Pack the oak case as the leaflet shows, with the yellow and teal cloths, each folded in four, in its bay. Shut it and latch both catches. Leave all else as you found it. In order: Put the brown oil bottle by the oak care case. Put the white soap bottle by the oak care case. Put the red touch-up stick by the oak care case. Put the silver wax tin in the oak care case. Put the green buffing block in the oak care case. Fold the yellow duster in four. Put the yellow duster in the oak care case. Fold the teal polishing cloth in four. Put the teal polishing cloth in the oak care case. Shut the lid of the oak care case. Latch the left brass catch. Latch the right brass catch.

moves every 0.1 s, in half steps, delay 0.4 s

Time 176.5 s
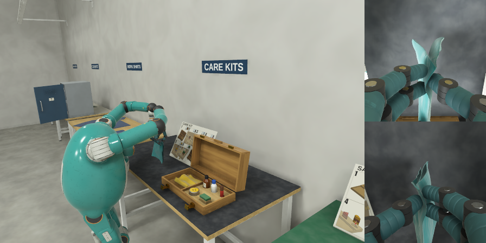C514 R456645670498600503415500448000t500489646i512505647m488504647e461596594 L444644690502600496586500551000t500511646i512495646m488496648e383591737

R565504437501500498500 L558502445503498499500
R574502427 L568500434503498499500
R577504424498498499500 L569502430
R577502424498498499500 L569502432501496498500
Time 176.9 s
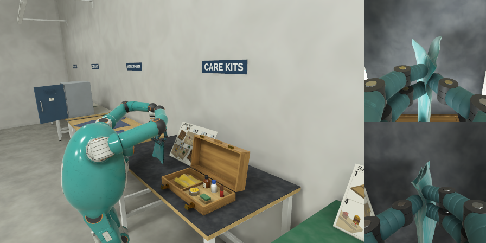C514 R459646667498600503415500448000t500489646i512505647m488504647e462596592 L447645688502600496586500551000t500511646i512495646m488496648e385591736

R575504424 L569504432
R577504424501500498500 L569504430
R577504426 L569504432503498499500
R577502426499498497500 L569502432
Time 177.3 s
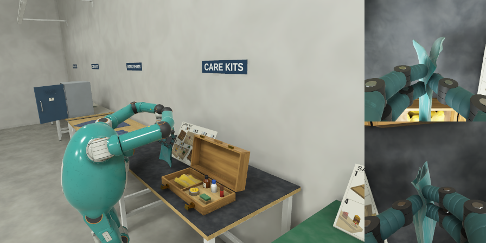C514 R473646652499600504415501447000t500489646i512505647m488504647e470597578 L461645673503600497585499552000t500511646i512495646m488496648e403592728

R574502427 L568502434
R574504427 L567502436501498498500
R574504429501500498500 L567504436501496498500
R574502429 L567504438
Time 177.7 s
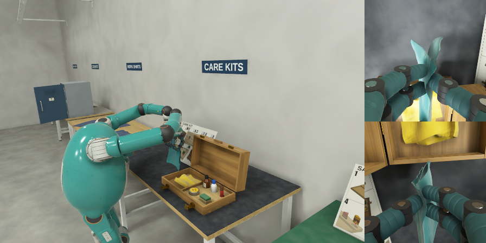C514 R489646637499600505416502446000t500489646i512505647m488504647e474598564 L476645657504600498585498553000t500511646i512495646m488496648e420593715

R573502431499500497500 L567504438
R570504433 L564504439503498499500
R561504442 L555504448
R547502452499500497500 L542502461501498498500
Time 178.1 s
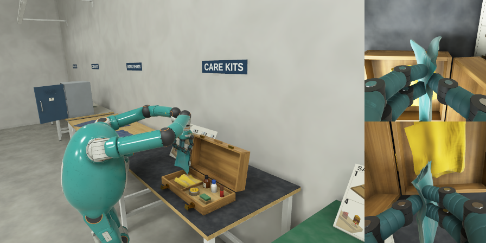C514 R503646623500600505417503445000t500489646i512505647m488504647e476599553 L490645643504600498584497555000t500511646i512495646m488496648e432594698

R528502471 L523502480
R513502487500500500500 L508502496
hold
hold
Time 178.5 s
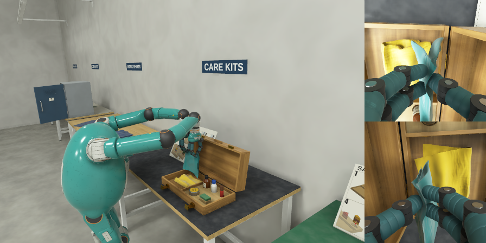C514 R516647610501600505417504445000t500489646i512505647m488504647e476599546 L503646630505600499583497555000t500511646i512495646m488496648e440595678

hold
hold
hold
hold
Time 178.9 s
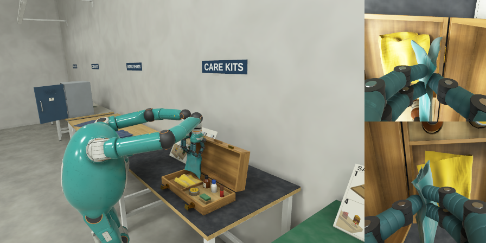C514 R518647609501600506417504444000t500489646i512505647m488504647e476600545 L505646628506600498583496556000t500511646i512495646m488496648e441595673

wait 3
R511522499499500497500 L506520508503500499500
R516542503502500494500 L511542512506500496500
R513558500502502492500 L507558511506498496500
R504560495502502492500 L496562505504498495500
R492560485504502493500 L483560494504498495500
R480558477504500495500 L472558489506500496500
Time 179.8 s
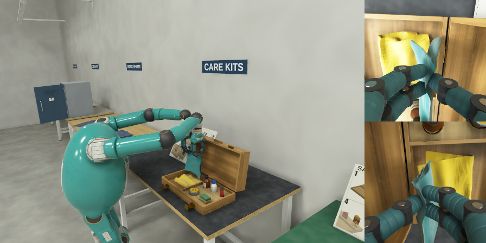C514 R519648609502600506417505444000t500489646i512505647m488504647e476600545 L505647629506600499583495555000t500511646i512495646m488496648e441596673

R473556472504500495500 L466554482506500496500
R469554471504502493500 L464554482504498495500
R468550469502502492500 L462552481504498495500
R466548468502502494500 L461548479504500495500
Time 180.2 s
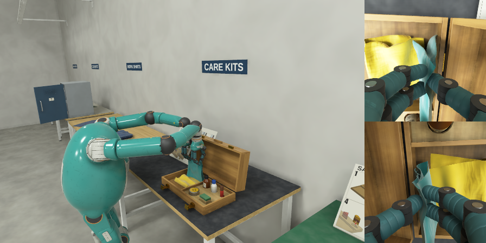C514 R519660609506599508417510444000t500489646i512505647m488505647e477606541 L505659629510599502582490556000t500511646i512495646m488496648e441602675

R466546468504502495500 L459546478504500495500
R468542469504502493500 L459542478504498495500
R468538469504502493500 L459538478506498496500
R468534469504500495500 L461534479506500496500
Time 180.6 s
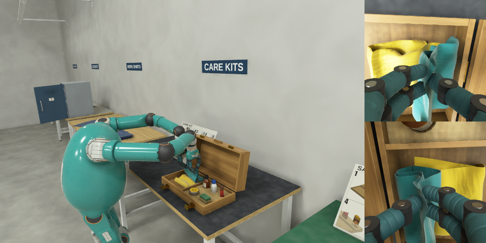C514 R512671604511599511418515445000t500489646i512504646m488504647e475612530 L499670624515599505582485555000t500511646i512495646m488496648e441606678

R469530471504500495500 L462532481504500495500
R475526473502502494500 L467528485504500495500
R487518481 L479518493
L490508499502498501500
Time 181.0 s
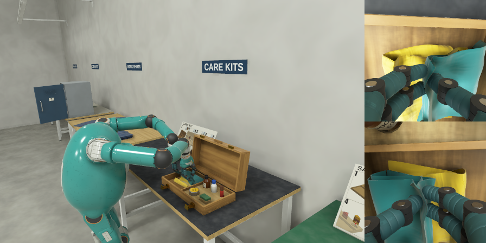C514 R504680599515598514419521446000t500489646i512504646m488504647e472615520 L491679619519598508581479555000t500511646i512495646m488496648e441608677

hold
R504502495
hold
hold
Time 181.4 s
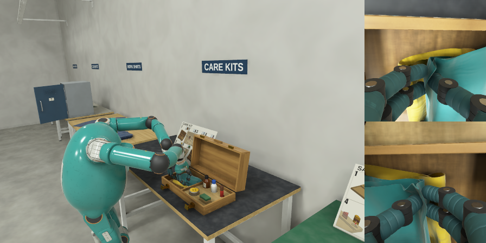C514 R498685595519597517420525446000t500489646i512504646m488505647e470617514 L485684615523597510580475554000t500511646i512495646m488496648e442610676

hold
R506502496t500512495i500492497m500490496 L498500506
R508502496t500505497i500500499m500498498 L500500506t500495497i500500499m500503497
R509500497t500492499i500513500m500512499 L502500507t500508499i500487501m500488499
R509496499t500484499i500521500m500520499 L502498507t500517500i500478501m500478499
R506480500t500481500i500523500m500523499 L502480507t500519500i500478501m500476499
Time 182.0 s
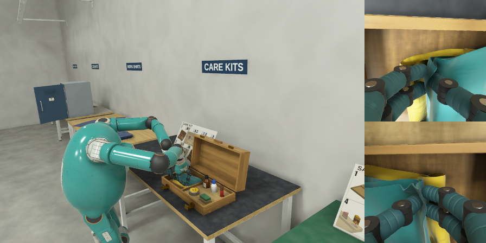C514 R498685595518597516419524446000t500489646i512504646m488505647e470617514 L485684615523597511580475554000t500511646i512495646m488496648e442610675

R504460501t500487500i500516500m500516500 L503460503t500513500i500486500m500483499
R506444500t500495500i500508500 L504444506499500502500t500505500m500492500e496462505
R509434497497500503500 L501438511499500504500
R520424490491500510500 L499426523494500511500
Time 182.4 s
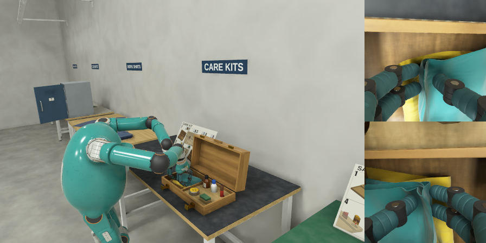C514 R500685595519597516419524446012t500483645i512513646m488512646e470617514 L485684616523597511580475555012t500517645i512486646m488489647e442610676

R531418483486500517500 L495420536492500518500
R538412479484500518500 L493414546491500522500
R540414475482500517500 L493418546489500522500
R532428479485500514500 L494432538490500518500
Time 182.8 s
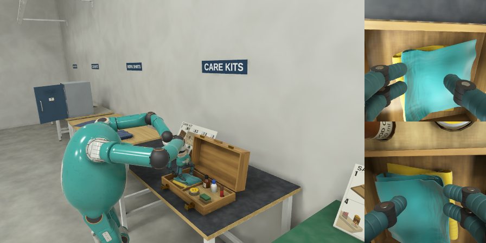C514 R502672594517597514419522446040t500471645i512528646m488528646e470612515 L486671618521597510581477555040t500529646i512472647m488472647e441603678

R521450486490500511500 L494452525493500515500
R511474491494500506500 L498476514
L501492504
hold
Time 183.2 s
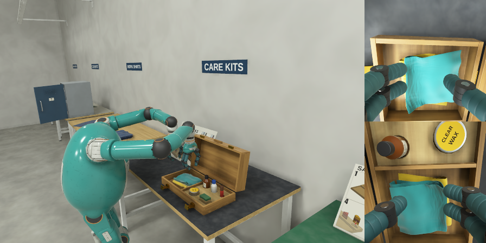C514 R509653589504600503417505444040t500471645i512528646m488528646e472602521 L484653627505600502583494556040t500529646i512472647m488472647e438596686

hold
R507472504504500495500t500495500i500505500m500505500 L486500523500502500500
R514438509508500490500t500487500i500513500m500513500 L470500547500506500500
R524408516509500484500t500479500i500521500m500521500 L454498571500508500500
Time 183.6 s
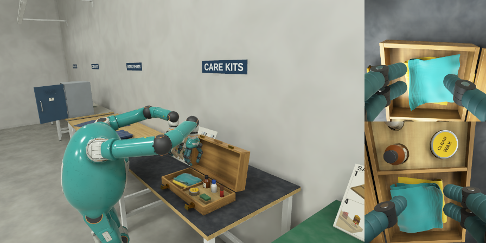C514 R511648587500600499417500444040t500471645i512528646m488528646e473599525 L483648630500600500583500556040t500529646i512472647m488472647e436594689

R534394524513502481500t500474500i500526500m500526500 L444498587500508500500
R548392535516500478500t500479500i500524500m500524500 L439498596500510500500
R562404541516500476500t500484500 L439498598502510501500
R577430553516500476500t500491500 L439498598501510503500
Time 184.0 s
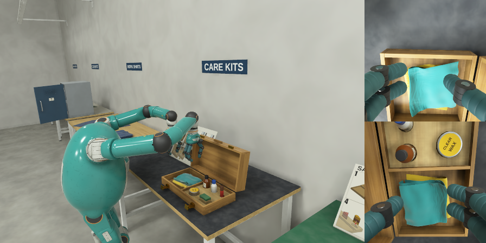C514 R513639588505600503417506444054t500464645i512535647m488535646e472597525 L479648636501600500584500554040t500529646i512472647m488472647e434594694

R590456561516500478500 L439496598501510503500
R593500564513500481500 L439498598499510502500
R590534561509500484500m500501500 L439496596500510500500
R569550546 L439496596502510501500
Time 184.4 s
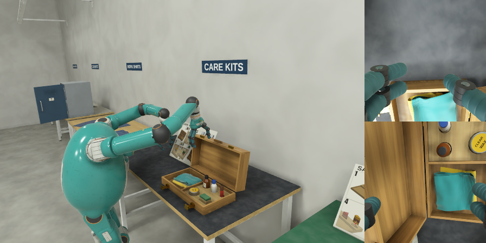C514 R525617596522597514420526446104t500439646i512561647m488560647e472588530 L466647657501600500588499547040t500529646i512472647m488472647e421593713

R545548529502500494500 L439496596502510501500e395486544
R521530513 L437498595501510503500
R505512504 L437496595499510502500
L440496594500510500500
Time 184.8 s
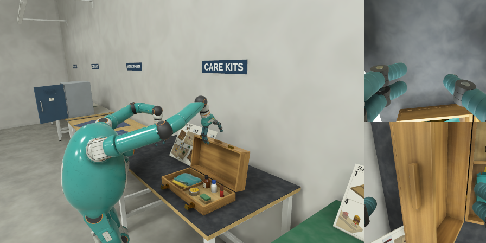C514 R543617608532592522423539449108t500436646i512562647m488562646e474588547 L454647676501600500591500542040t500529646i512472647m488472647e401593729

R500502500t500501500 L444498589502510501500
L456498570502508501500
L471498549
L486500525499502502500
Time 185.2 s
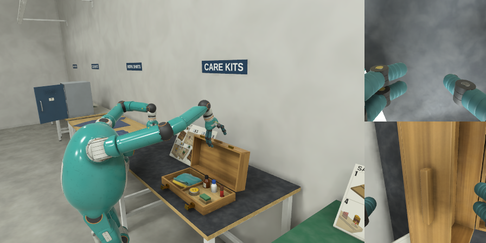C514 R549623612534591522424541449109t500436646i512562647m488562647e474591553 L439646700501600500594500534040t500529646i512472647m488472647e378591738

L496500507
hold
hold
R504526501 Lt500504500i500496500m500496500
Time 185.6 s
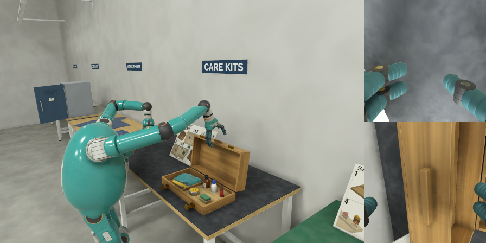C514 R549623612534591522424541449108t500437646i512562647m488562647e475592553 L431646713501600500596499529040t500529646i512472647m488472647e361589739

R508556502 Lt500512500i500488500m500488500
R503574499499500502500 Lt500520500i500480500m500480500
R492566493 Lt500526500i500474500m500474500
R473526481495500509500 L500498500t500523500i500475500m500475500
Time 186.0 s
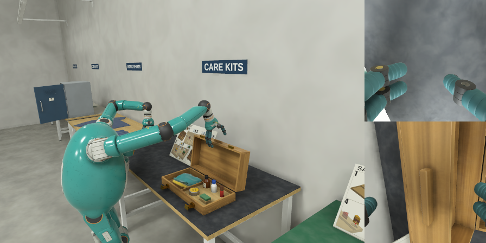C514 R549624612535591522424541449108t500437646i512562647m488562647e475592553 L430646714500600500596500529040t500529646i512472647m488472647e360589739

R454486468491500516500 L499498496503502499500t500517499m500483499
R445464463487500521500 L496492473503512499500
R443464460484500522500t500504501 L496486442503522499500
R445466461484500524500t500505501 L500478411505532497500t500502500
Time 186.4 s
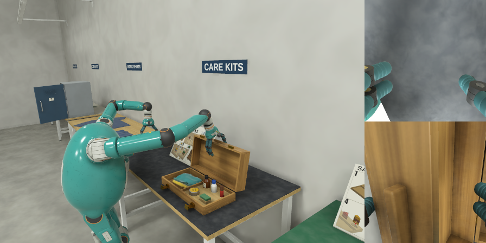C514 R549638611533592522424540449110t500435645i512562647m488562647e476598549 L431646714500600500596500529083t500551646i512450647m488450648e360589739

R445470461484500524500 L504472392507538498500t500501500e571492494
R443484460488500517500t500504501 L511470382507540498500e597488486
R440500457 L516470379506538500500e615488477
R442516458503500497500t500503501 L520470380506538500500e624484461
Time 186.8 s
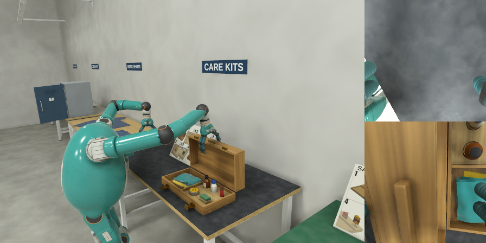C514 R538632604521597514420525446111t500434645i512562647m488562647e475594545 L430644708501600501598499520108t500563645i512438647m488438647e362589739

R444534459508500490500 L523474379506536500500
R443542460511500487500t500501500 L527478380506534500500
R447544464513500485500t500499500 L530480382506534500500
R450550467513500485500 L532486382508534501500
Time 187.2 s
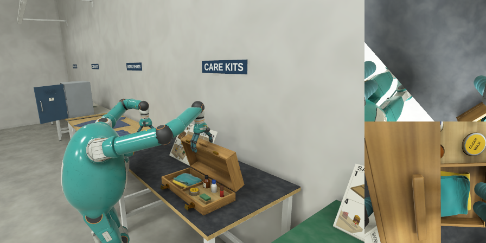C514 R524628595510599506417512445108t500437646i512562647m488562647e474591537 L433637680504600507599497488109t500564645i512438647m488438646e382587736

R451554469511498485500t500498500 L533494380508534501500e599480391
R454556472512498483500 L535502379508534501500e587484383
R460560474512500483500 L537510382508532501500e575492379
R465566478513500485500m500498501 L535526385508530501500
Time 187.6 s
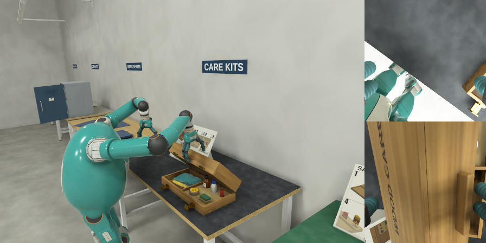C514 R513636588520597513419524446106t500439646i512562647m488562647e469596516 L437633657506599512594499465109t500564645i512438647m488438646e410583720

R470564482513500485500i500497501m500497501 L535540387508530501500
R475560486511500485500 L532558397508530501500
R480556489509500486500i500496501m500495501 L529574406511526499500
R487548494508500488500i500495501e482512479 L523592423509522499500
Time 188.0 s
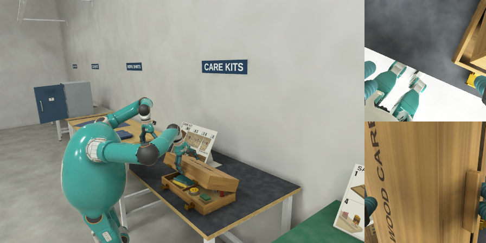C514 R503651580534592521424540449111t500437646i512564646m488564646e460600499 L446633627509598518581504441109t500564645i512438647m488438646e429579695

R491542495507498492500m500495501 L517604440508520501500
R492536498506500494500i500494501m500494501 L511612459506514500500
R494532498 L507610473507510498500
R496526499i500494501m500494501 L501588484504508499500
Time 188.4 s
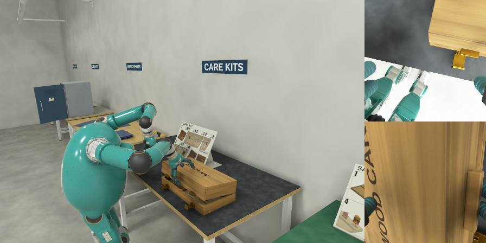C514 R498664577543586528429552453111t500436646i512565646m488565646e453605490 L452647606512596525567510427109t500564645i512438647m488438646e439585669

R496522499500500500500 L498560493
R497516497i500499500m500499500 L500530500
Ri500502500m500503500 L500508500501500498500
Ri500503499 L500500500
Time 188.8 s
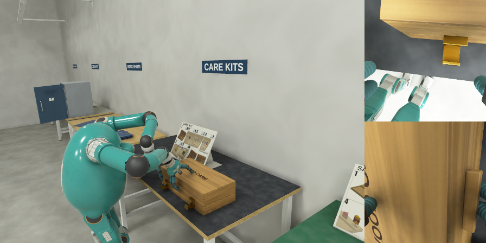C514 R496671576547582531431557454108t500436646i512562647m488562647e450608488 L455670598515594529560515421109t500564645i512438647m488438646e442597654

Rt500505501
R500506500i500502500
Rt500506501
Ri500501500
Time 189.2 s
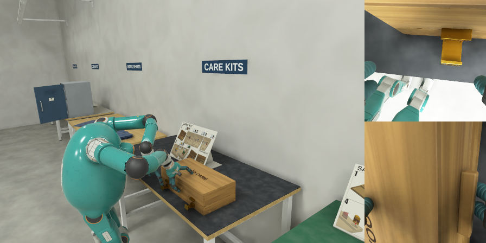C514 R496673576548582532432557455110t500433645i512560647m488560647e450610487 L455676597516594530559515421109t500564645i512438647m488438646e442602652

Rt500507501 L501498503
hold
Rt500508501
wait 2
Rt500508502 L488518511
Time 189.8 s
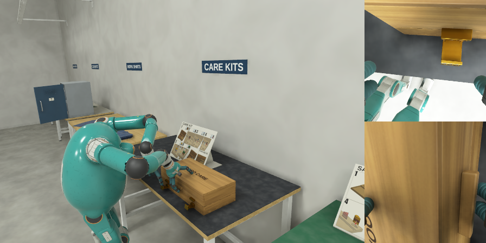C514 R496673576548582532432558455111t500434645i512563647m488562647e450610487 L455676597516594530559515421109t500564645i512438647m488438646e442602652

L476538522
Rt500509502 L473556525499500502500
L481562521
R499508497t500509502 L497552516500498500500
Rt500510502 L509532511
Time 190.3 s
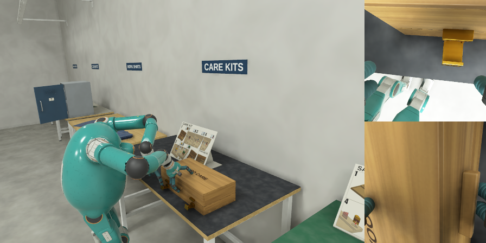C514 R496673576548582532432558455110t500435645i512563647m488562647e450610487 L454677598516594530559515421109t500564645i512438647m488438646e442602653

L512502508
L510480508
Rt500510502 L512464508
L515458511
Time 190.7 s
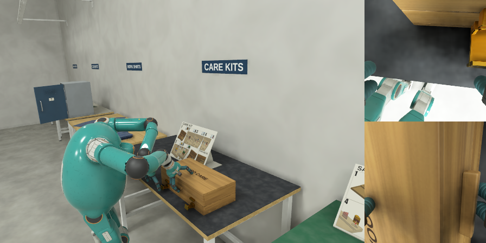C514 R496673576548582532432558455110t500435645i512563647m488562647e450610487 L450689603515594530559515421109t500564645i512438647m488438646e443609656

L526460517
L534466524t500499501
Rt500510502 L541478528
L541492528
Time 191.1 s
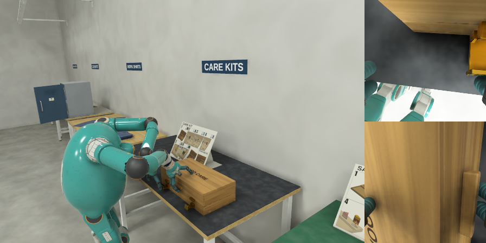C514 R496673576548581532432558455110t500435645i512563647m488562647e450610487 L452687604515595529558516420109t500564645i512438647m488438646e443607658

L527504519
Rt500509502
hold
hold
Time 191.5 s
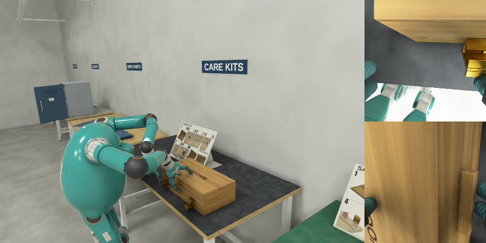C514 R495673576548581532432558455108t500437645i512563646m488562647e450610487 L455679606516595528556514419109t500564645i512438647m488438646e442602662

R489494490 L492486491t500499500
R476480477495498503500t500508502 L476468475497488497500
R473468462487488500500 L485434470488472492500
R477466448480478496500t500498500 L509408473478458489500
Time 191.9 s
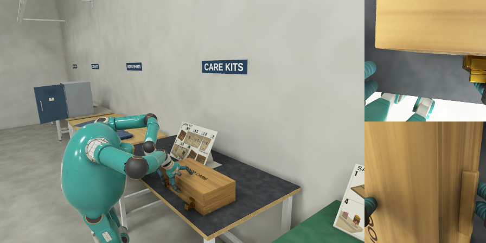C514 R496673576549581532432558455108t500437646i512563646m488562647e450610487 L457679608515595529557516419109t500564646i512438647m488438646e443603663

R488474439473466493500t500493498 L532404479473448487500
R500488435466456493500t500493498 L549418485472444489500t500501500
R508494431463452492500t500495498 L566450484471444493500
R505496432463452492500t500497499 L580480480470444494500
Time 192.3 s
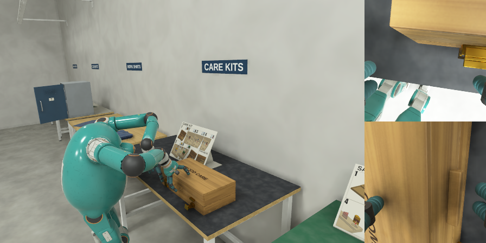C514 R492669572547583531434556450101t500444647i512563646m488562647e446604484 L455672604515595527565511425108t500563646i512438647m488438646e442599661

R505494432465450493500 L587496480470444494500
R507494433465450493500 L587498478470444496500
R510500438464450495500 L585500477469442498500
R514510446465448497500 L585502477470442501500
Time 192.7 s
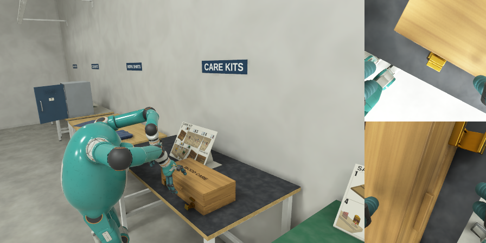C514 R490665558544587524456544422107t500438646i512563646m488562647e435595478 L464655599516598512590491456109t500564646i512438647m488438646e441592666

R519524454467448498500 L587500478472444503500
R524534464466448500500 L587500478471446505500
R529540469466448500500 L585504479470446507500
R530540474468450500500 L578512481472450508500
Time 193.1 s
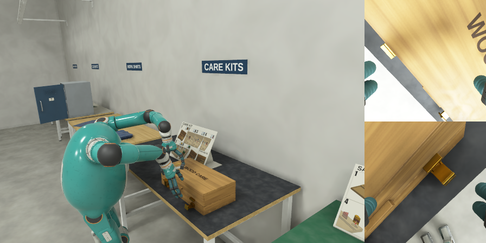C514 R491664545541590517486525404109t500436645i512563646m488562647e427590476 L480654595516599498599484495109t500564646i512438647m488438646e442597664

R522534478475458500500 L548532488482468505500
R516524484483468501500 L518550495
R509512490491482501500 L504546499
L500532500500500500500
